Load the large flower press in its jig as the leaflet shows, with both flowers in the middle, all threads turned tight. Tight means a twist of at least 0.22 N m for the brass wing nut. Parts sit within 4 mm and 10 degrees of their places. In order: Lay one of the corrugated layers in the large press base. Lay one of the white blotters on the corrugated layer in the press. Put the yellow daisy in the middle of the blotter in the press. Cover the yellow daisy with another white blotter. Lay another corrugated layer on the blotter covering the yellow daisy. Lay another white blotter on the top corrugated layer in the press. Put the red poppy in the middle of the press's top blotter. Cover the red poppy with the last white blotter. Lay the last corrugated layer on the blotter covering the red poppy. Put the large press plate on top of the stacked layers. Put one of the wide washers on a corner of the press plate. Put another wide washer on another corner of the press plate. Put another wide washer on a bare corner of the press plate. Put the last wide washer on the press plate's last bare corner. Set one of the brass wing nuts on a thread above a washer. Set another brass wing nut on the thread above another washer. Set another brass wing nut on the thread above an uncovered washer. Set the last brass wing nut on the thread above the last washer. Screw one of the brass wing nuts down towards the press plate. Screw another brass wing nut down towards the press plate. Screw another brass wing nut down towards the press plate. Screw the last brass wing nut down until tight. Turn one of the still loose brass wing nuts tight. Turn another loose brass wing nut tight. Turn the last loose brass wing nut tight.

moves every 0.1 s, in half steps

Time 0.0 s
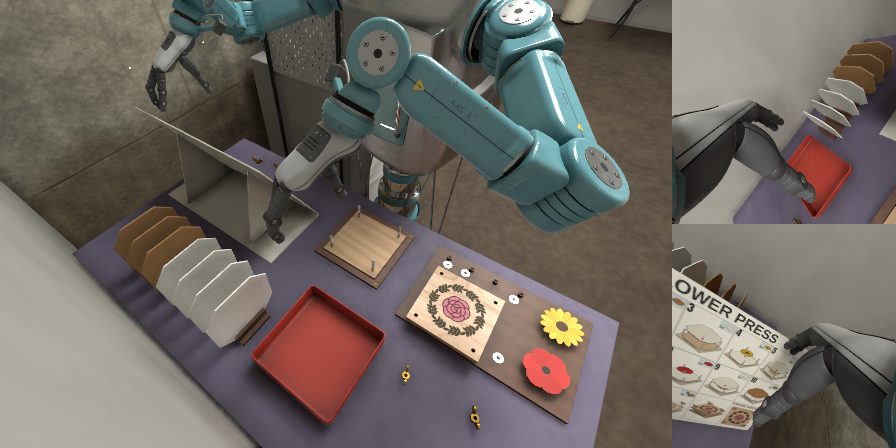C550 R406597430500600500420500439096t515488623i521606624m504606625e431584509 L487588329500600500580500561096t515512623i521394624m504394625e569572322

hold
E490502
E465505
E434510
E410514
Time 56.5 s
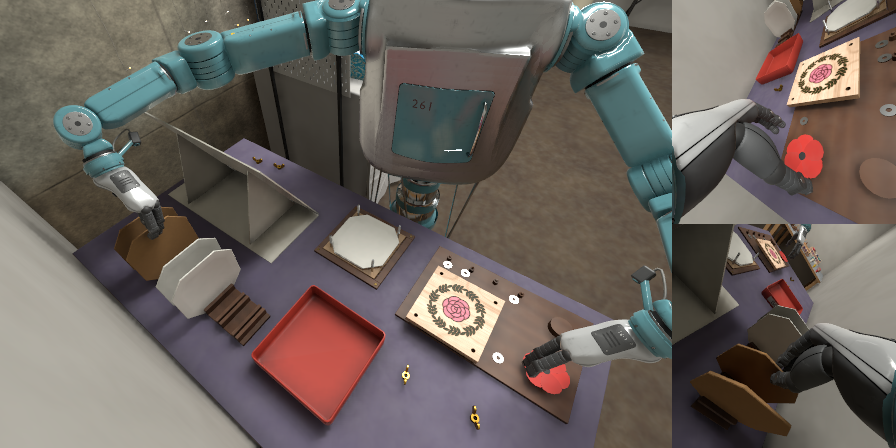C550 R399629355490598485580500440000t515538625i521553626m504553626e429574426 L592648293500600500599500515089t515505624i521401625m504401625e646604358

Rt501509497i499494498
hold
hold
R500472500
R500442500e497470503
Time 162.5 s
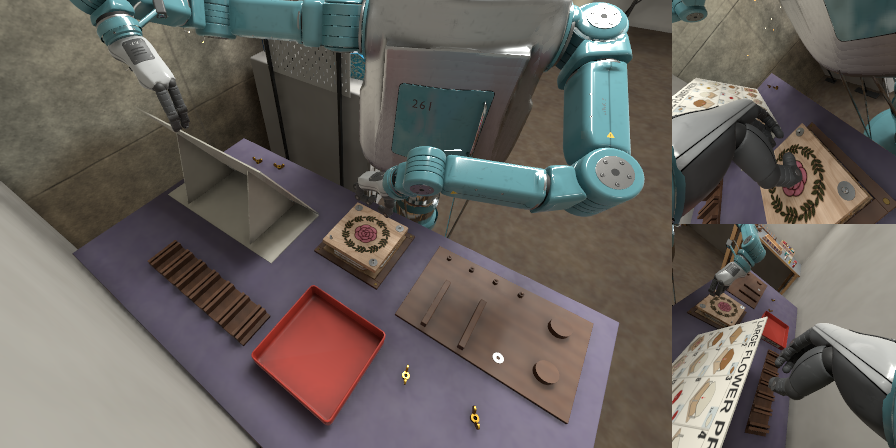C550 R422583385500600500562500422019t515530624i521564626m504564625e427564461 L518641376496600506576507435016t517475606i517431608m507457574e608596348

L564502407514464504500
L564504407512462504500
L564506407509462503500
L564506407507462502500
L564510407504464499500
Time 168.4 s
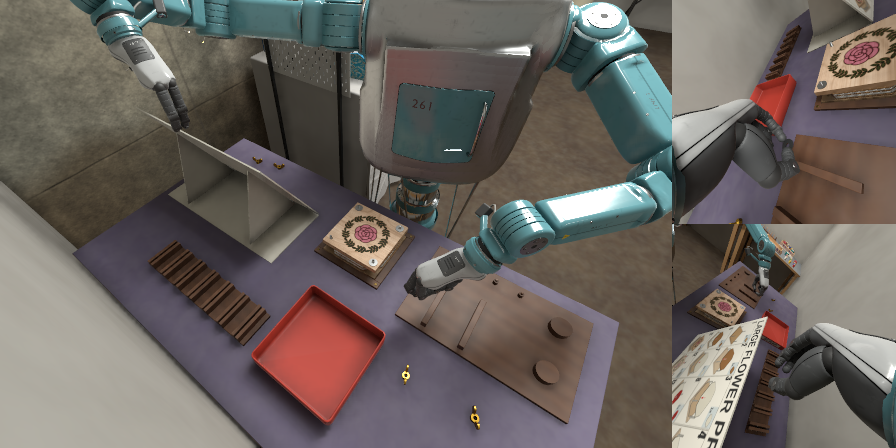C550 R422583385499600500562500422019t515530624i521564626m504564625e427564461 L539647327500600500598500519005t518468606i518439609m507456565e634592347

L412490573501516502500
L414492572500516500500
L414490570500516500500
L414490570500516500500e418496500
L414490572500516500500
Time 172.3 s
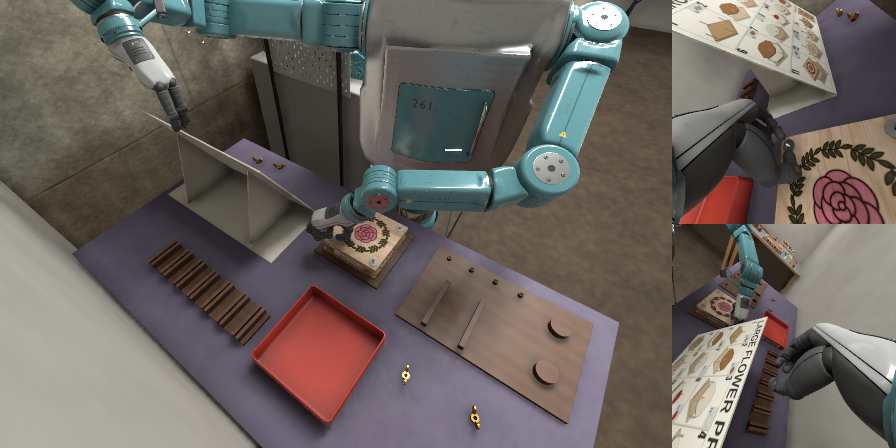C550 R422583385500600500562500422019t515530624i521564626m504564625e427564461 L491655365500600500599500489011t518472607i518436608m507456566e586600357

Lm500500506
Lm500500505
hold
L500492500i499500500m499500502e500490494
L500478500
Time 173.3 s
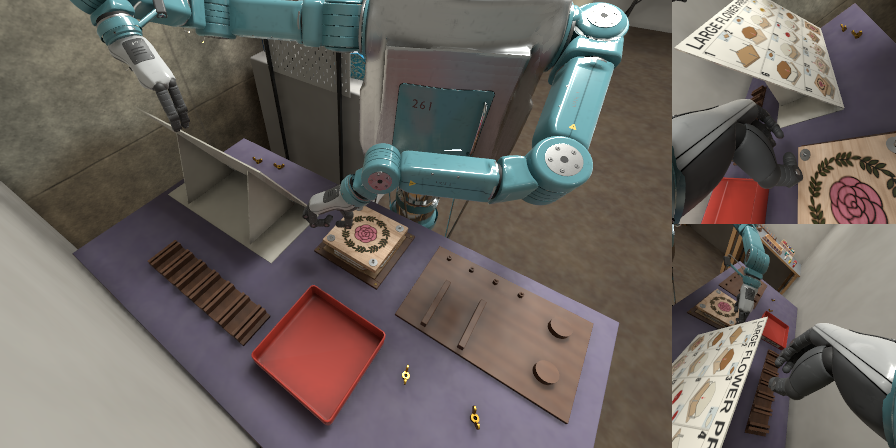C550 R422583385500600500562500422019t515530624i521564626m504564625e427564461 L491642365500600500599500489017t517475606i517431608m506456574e586594353

L500488500
hold
L500500500
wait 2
L510476492500498500500
L525452481500494500500e525464475
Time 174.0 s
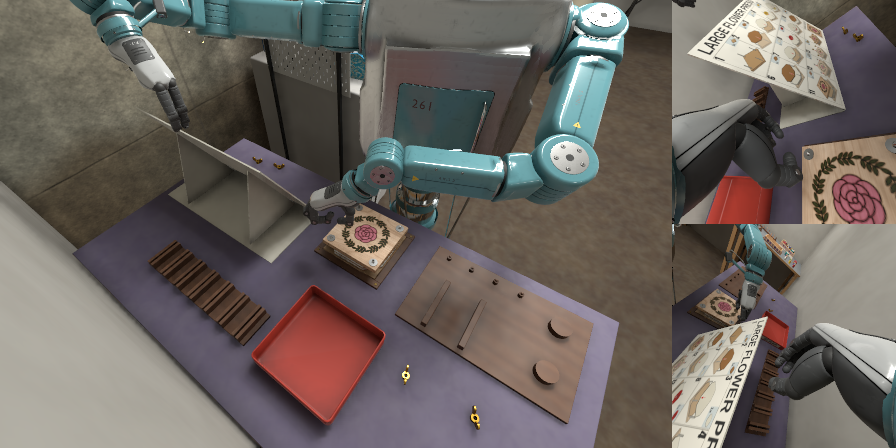C550 R421583385500600500562500422019t515530624i521564626m504564625e427564461 L493638364500600500599500490017t518475606i517431608m506456574e587592352

L551450462500490500500e552460466
L574462448500484500500e575474467
L584470441500482500500e587484469
L585472438500482500500
L585472438502482499500
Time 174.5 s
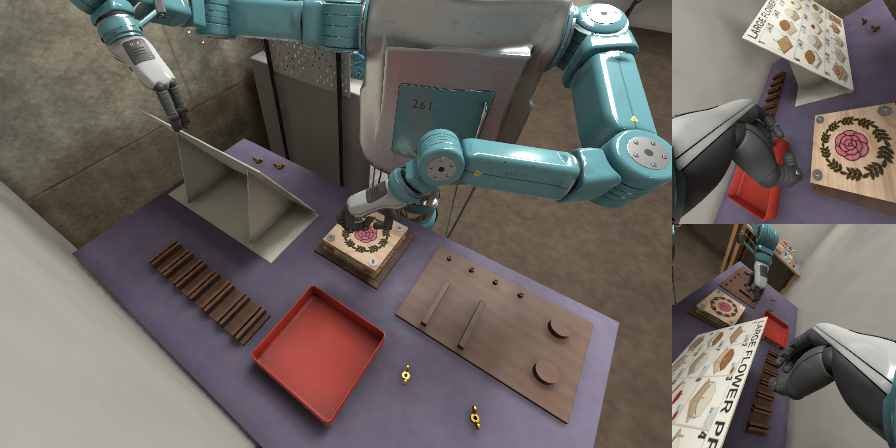C550 R421583385500600500562500422019t515530624i521564626m504564625e427564461 L513628350499600500600501505017t517475606i517431608m506456574e607585344

L583470439502480499500
L583470439499480498500
L585470438499482498500
L585472438500482500500
L585472438500482500500e576476509
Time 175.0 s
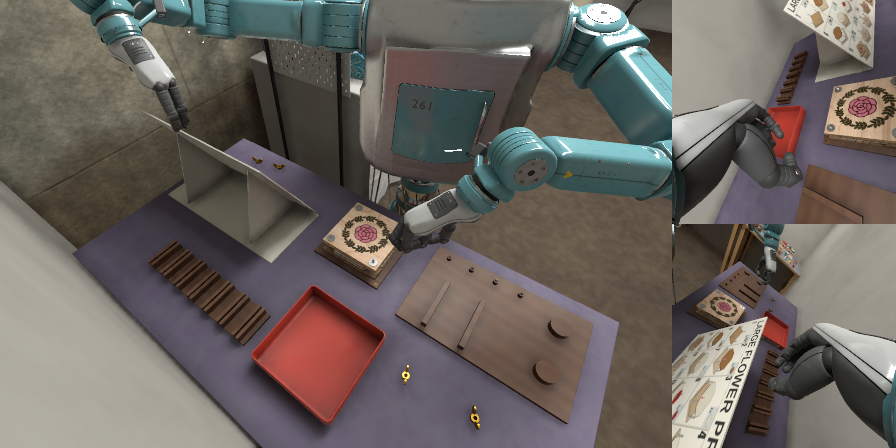C550 R422583385500600500562500422019t515530624i521564626m504564625e427564461 L536620333499600500597501523017t517475606i517431608m506456574e629581343

L583470439499482498500
L583470439501482497500
L583472439502480499500
L583472439500480500500
L582472442500482500500
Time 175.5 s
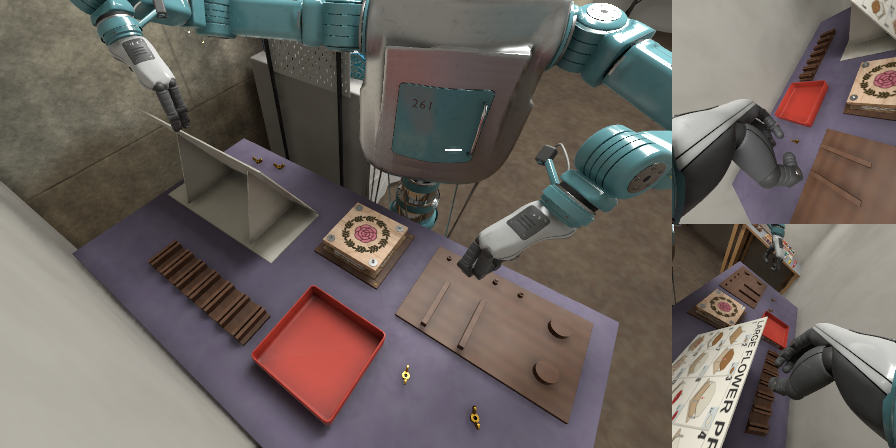C550 R422583385500600500562500422019t515530624i521564626m504564625e427564462 L558612317499600500592500539017t517475606i517431608m506456574e647576348

L577474445500484500500
L560480457499486498500
L541486470499490498500
L520492485
Le505494503
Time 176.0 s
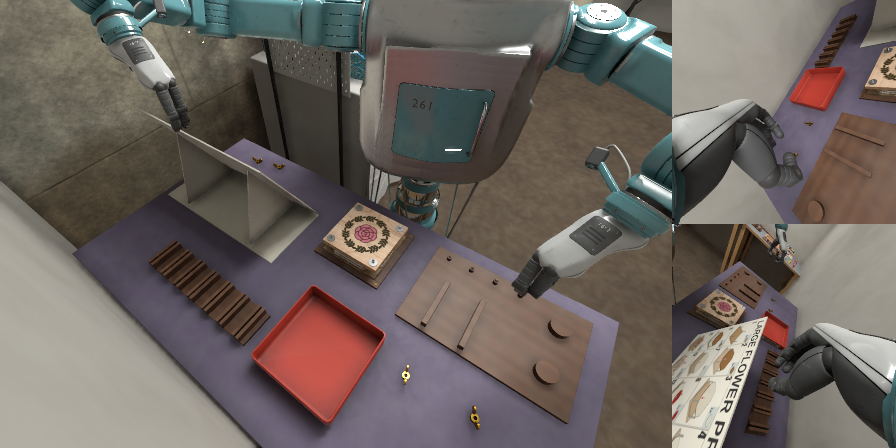C550 R422583385500600500562500422019t515530624i521564626m504564625e427564462 L570608308500600500588500547017t517475606i517431608m506456574e655574351

hold
hold
hold
Rt500499501i500502501m500499499
Rt500490502i499512502m500492494
Rt500476503i497527502m501482477
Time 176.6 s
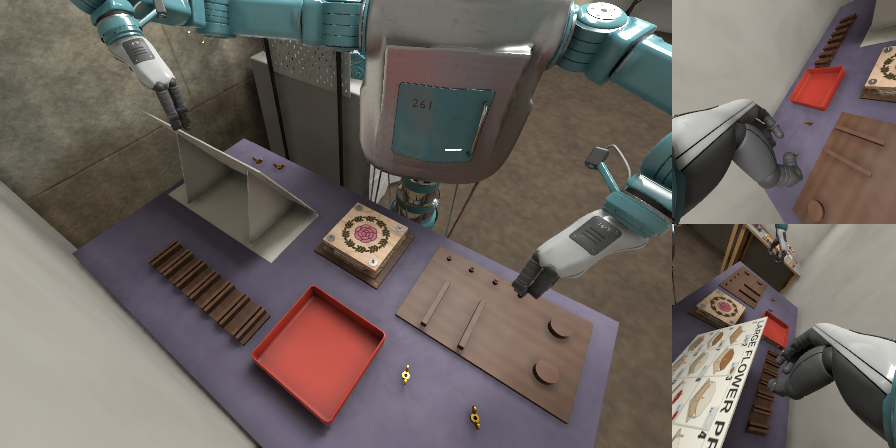C550 R422583385500600500562500422025t515524626i521572628m504558621e427564462 L570608309500600500588500547017t517475606i517431608m506456574e655573351

Rt500465499i495534498m502483462
Rt500468496i495528495m501491461
Rt501480496m501497477
Rm501498491
Rm500500495
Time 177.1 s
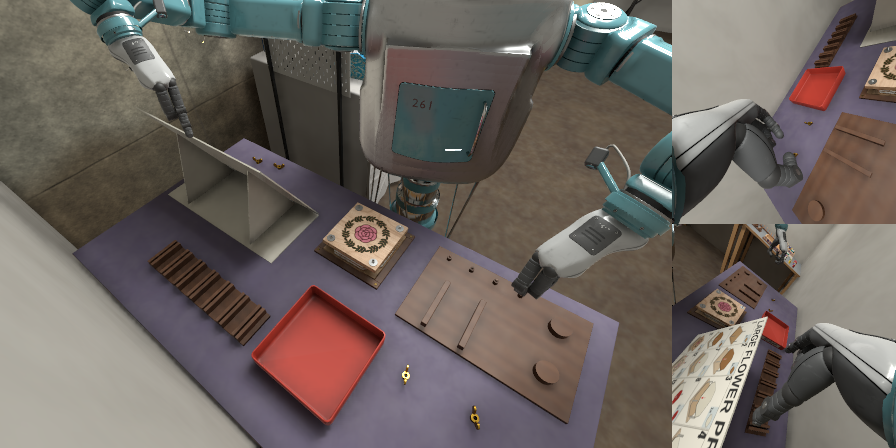C550 R422583385500600500562500422069t515488623i515601625m506543578e427564462 L570608309500600500588500547017t517475606i517431608m506456574e655573351

hold
Rm500501497
Rt500505501i499500500
R505508515498496501500t500511501i500494500
R512522538496490501500t500515501i500489500e507520540
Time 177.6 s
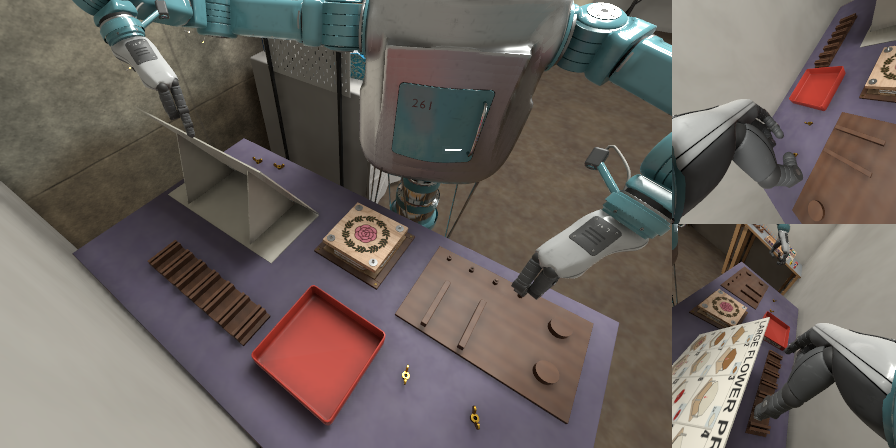C550 R422584387499600499564500423059t516496624i515596626m506544574e427564463 L570608308500600500588500547017t517475606i517431608m506456574e655573351

R521536563493482504500t500513497i501489497e518534561 Le500504500
R524548579491478505500t500511491i500490490e527542577 L500498500
R524556587491476505500t500513483i500488482e536542583 Le500494500
R523562589493478504500i500491486
R521562584495478504500t500504492i501497493
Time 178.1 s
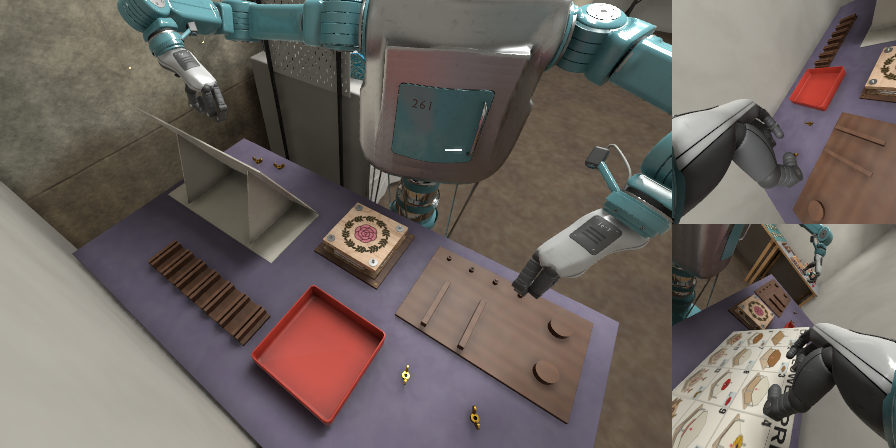C550 R428598409495599491578498437030t516515608i516577608m506544574e436575483 L570608308500600500588500547017t517475606i517431608m506456574e655573351

R518568580498480501500t499501499i500501501
R513570578500482500500t500500499i500501499e548532556
R510574577502484499500t500501499i500499499e548530550
R507576573504484499500t500504499i500496498m500500498e543520543
R505578572506486500500t500504499i500496499m500500497e538516534
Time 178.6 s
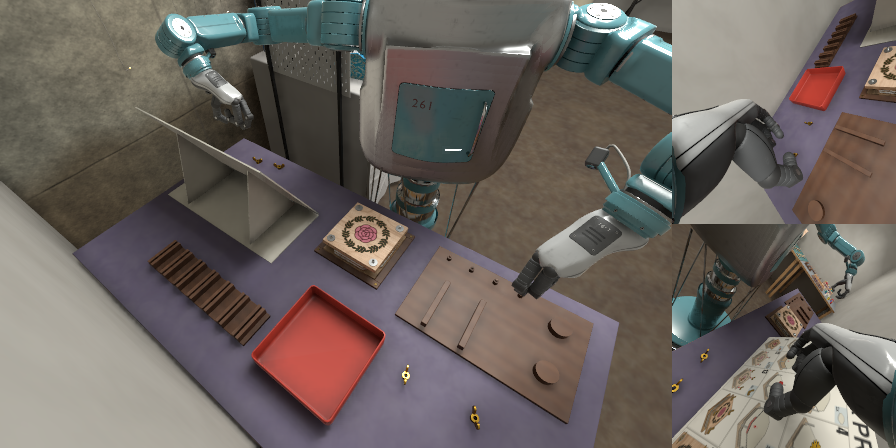C550 R431618429497599490587498450027t516518607i516576607m506544573e448582498 L570608308500600500588500547017t517475606i517431608m506456574e655573351

R502580569508488499500t500500499i500501500m500500501e534516527
R500582565510488497500t500498500i500502500e525492525
R500582565510490497500m500500502e520480523
R500582565508490498500e515492514
R500584559508490499500e513506508
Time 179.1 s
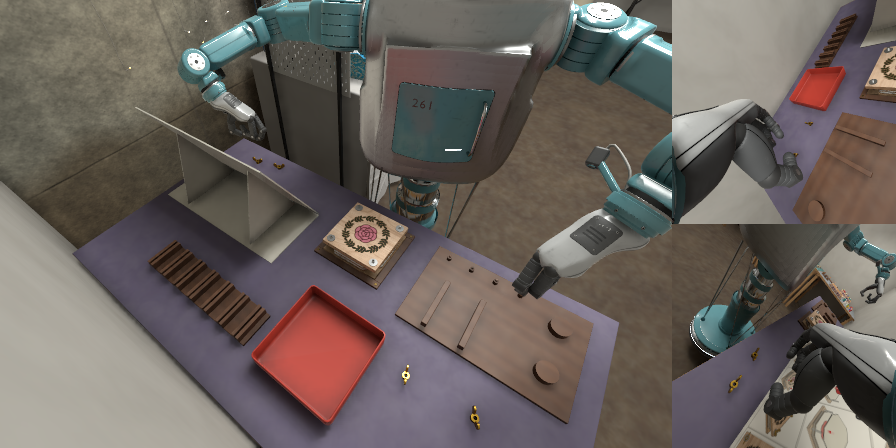C550 R432638446499600497591499459029t516517607i516577607m506544574e456582504 L570608308500600500588500547017t517475606i517431608m506456574e655573351

R499588549506492500500e506516500
R499576528504496499500e501516496
R499560511502498499500e498518492
R501536502
R500514500
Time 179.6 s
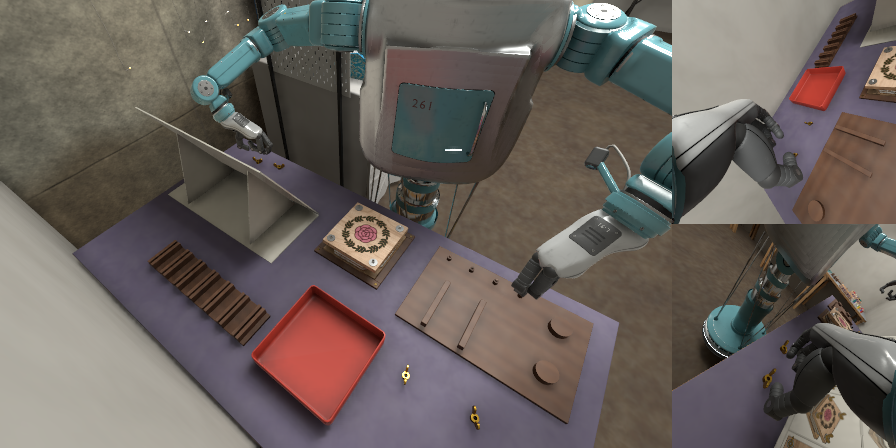C550 R432657453500600500593500462029t516517607i516577607m506544574e456586503 L570608308500600500588500547017t517475606i517431608m506456574e655573351

hold
hold
hold
R498518501500504500500
R496534501501508502500
R498540501
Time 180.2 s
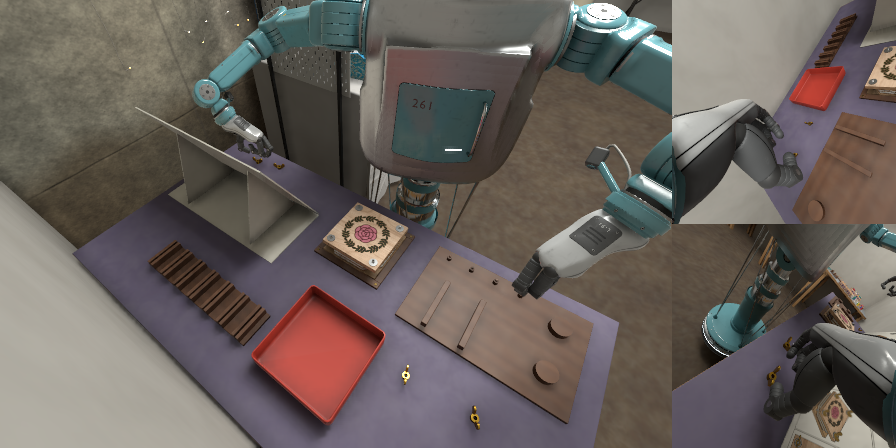C550 R431660453500600500592500460029t516517607i516577607m506544574e456588503 L570608308500600500588500547017t517475606i517431608m506456574e655573351

R500534500500504500500
R500520500
hold
hold
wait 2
Rt501505499i501495500
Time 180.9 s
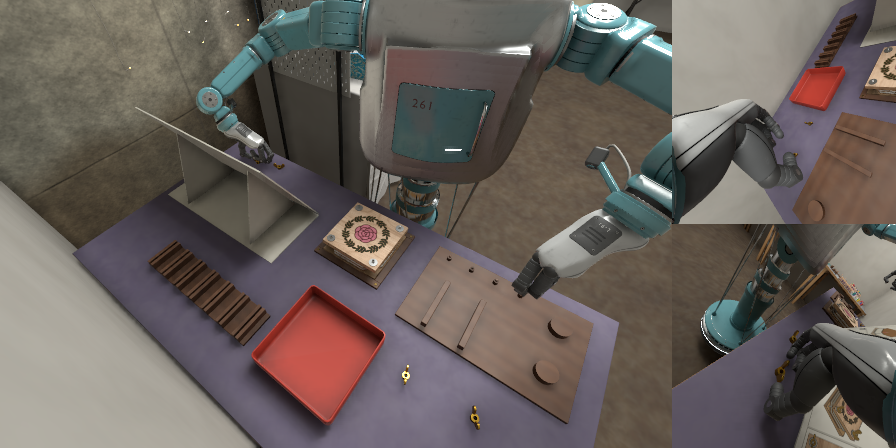C550 R431665453500600500591500458029t516517607i516577607m506544574e456589502 L570608308500600500588500547017t517475606i517431608m506456574e655573351

hold
Rt501505500i500495500
Ri500495500
Rt500502500i500495500
Rt500499500i500500501
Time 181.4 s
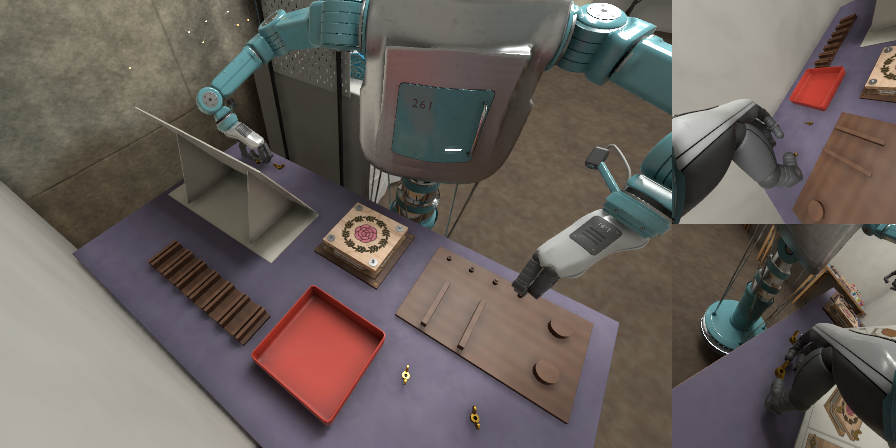C550 R431665453500600500591500458020t517522607i517570608m506544574e456589502 L570608308500600500588500547017t517475606i517431608m506456574e655573351

Ri500499499m500500499
Rt500502499i501497498m500500497
hold
Rt500504499i500496499m500500497
Rt500504499i500496499m500500497
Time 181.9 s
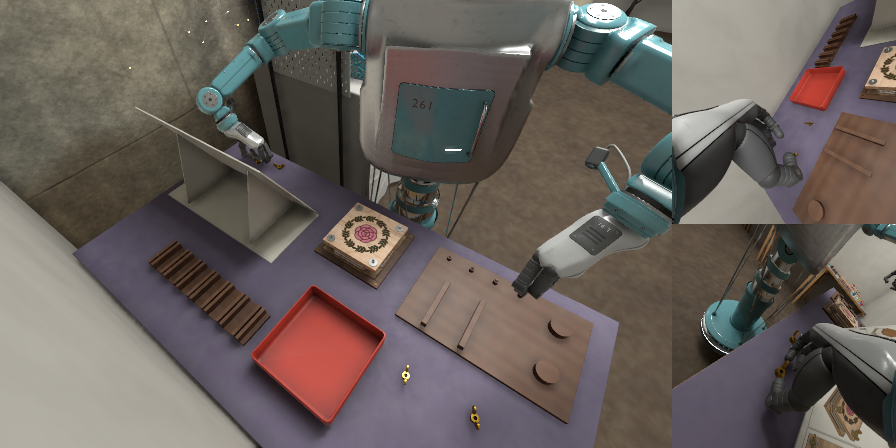C550 R431665453500600500591500458019t517522606i517569607m506544571e456589502 L570608308500600500588500547017t517475606i517431608m506456574e655573351

Ri500495499m500500497
Rm500500497
R500492500i501495499m500500497
R500480500
R501456497m500500497
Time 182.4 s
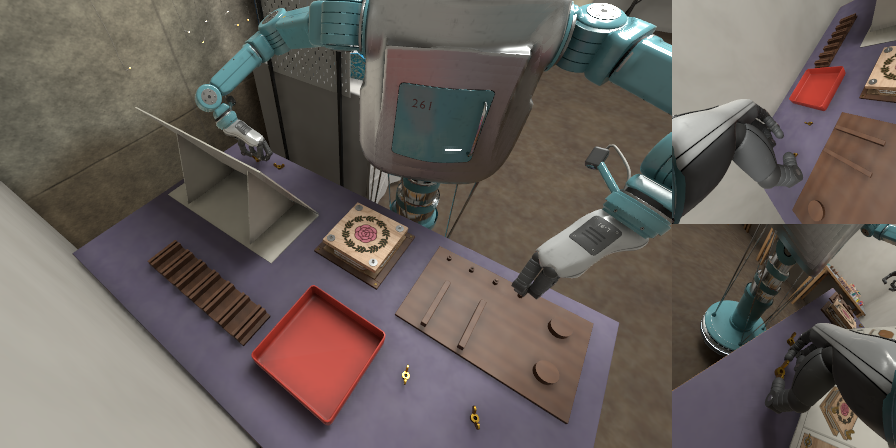C550 R431662453500600500591500458019t517523606i517569608m506544566e456588502 L570608308500600500588500547017t517475606i517431608m506456574e655573351

R501430497500498500500
R516420484500494500500m500500497e506478513
R537426458499488498500
R555440438499482498500
R566456426499476498500
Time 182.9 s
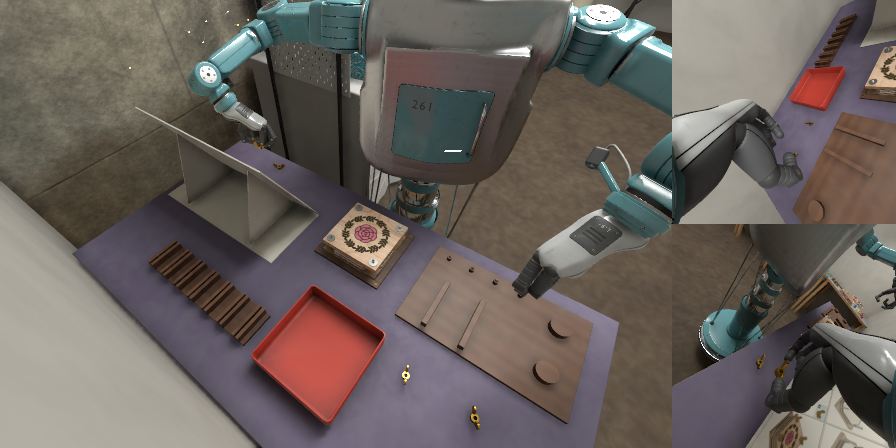C550 R440643443500600500595500468019t517523607i517569608m506544563e456583504 L570608308500600500588500547017t517475606i517431608m506456574e655573351

R571466420499476498500e462498466
R571468420499476498500e453500454
R571470422499476498500e447492446
R575474421499474496500e440490433
R578478422499474496500e436482422
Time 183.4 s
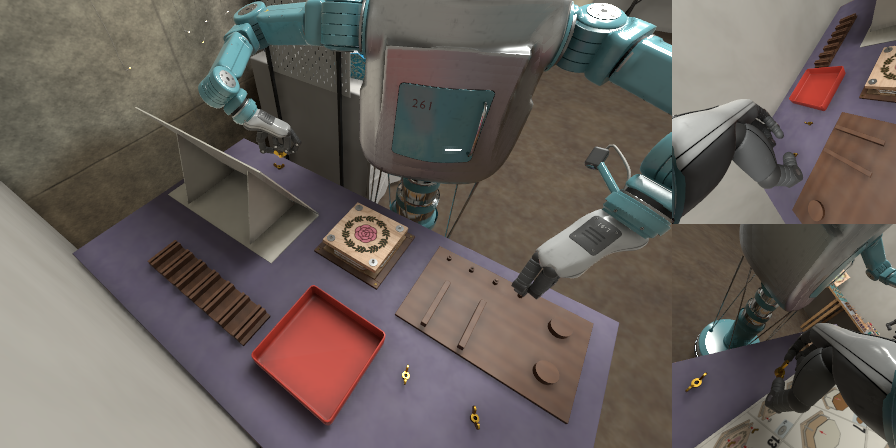C550 R458636424501600501599499489019t517523606i517569608m506544563e442581491 L570608308500600500588500547017t517475606i517431608m506456574e655573351

R581482425499474498500e435472404
R586490430498474501500e436454388
R589496433497474499500e443444371
R593504436499474498500
R596510439497474499500
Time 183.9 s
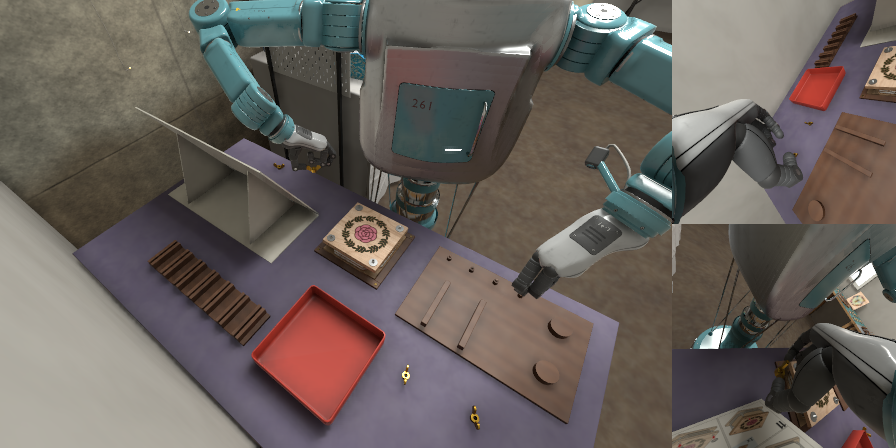C550 R484634404500600501599499516019t517523606i517569608m506544563e427569459 L570608308500600500588500547017t517475606i517431608m506456574e655573351

R597514443497474499500
R598518445498474501500
R593526449498476501500
R584536454497478499500
R560546466497484499500
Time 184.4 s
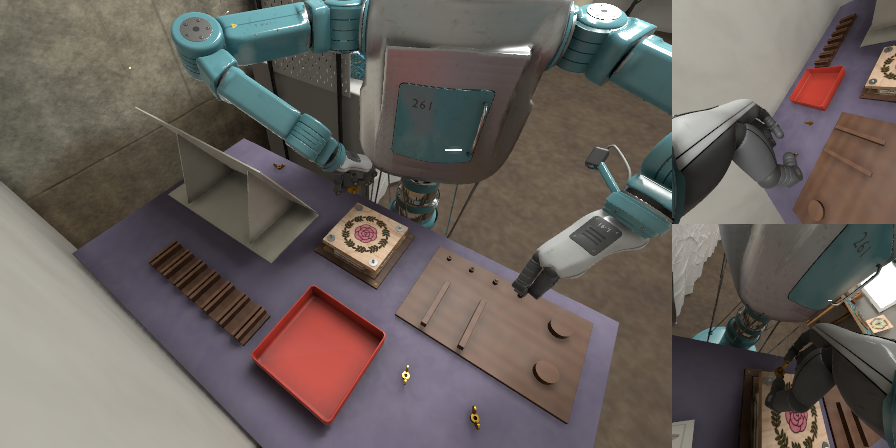C550 R508641391500600501593500538019t517523606i517569608m506544563e431564417 L570608308500600500588500547017t517475606i517431608m506456574e655573351

R528552482e528520444
R506542494497498499500
R499522498
hold
hold
hold
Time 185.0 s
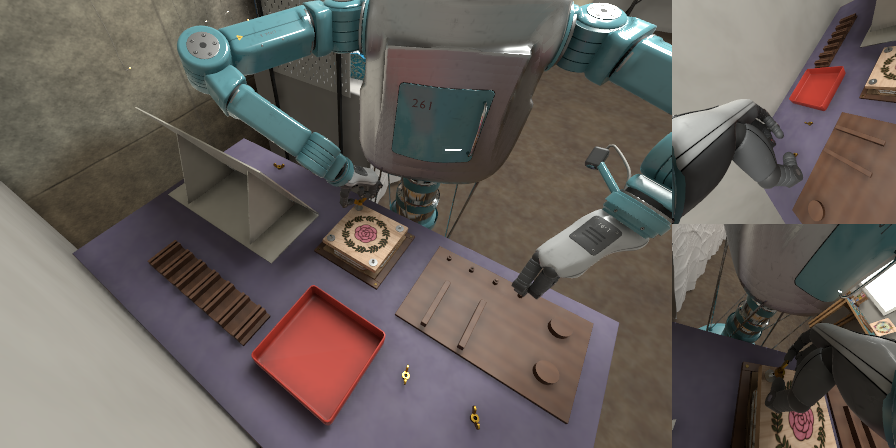C550 R510648390500600500592500540019t517523606i517569608m506544563e435568409 L570608308500600500588500547017t517475606i517431608m506456574e655573351

hold
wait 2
R496504501
R495508504
R497508503
hold
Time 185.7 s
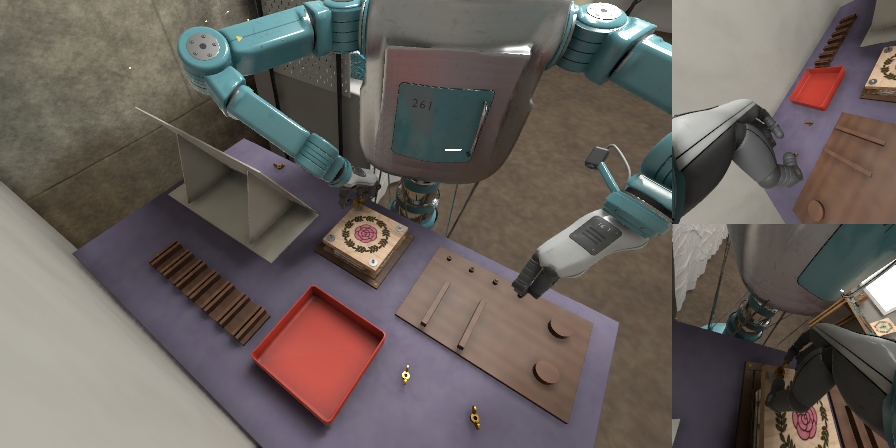C550 R509649390500600500592500540019t517523606i517569608m506544563e435568410 L570608308500600500588500547017t517475606i517431608m506456574e655573351

R500508500
R500512500
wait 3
Rt501503499m500501500
hold
hold
